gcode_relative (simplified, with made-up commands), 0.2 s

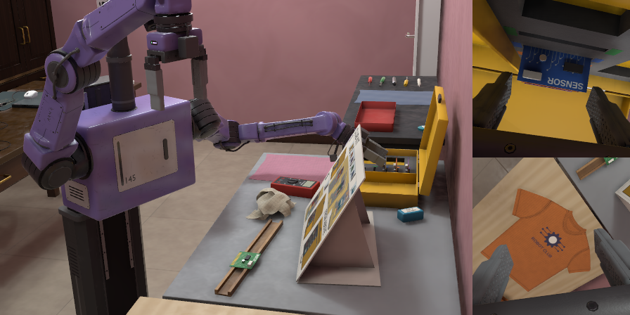R 512 -201 488, 0 0 -100, 0 100 0, 94. L 359 772 72, 76 40 -51, -47 88 -2, 86. Base. Camera 1387 -945 756, -67 67 -32, 72 69 -4

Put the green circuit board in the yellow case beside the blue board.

T2 G91 G1 X-10.8 Y-15.2 Z24.6 A-0.8 B1.7 C0.1 S86.2
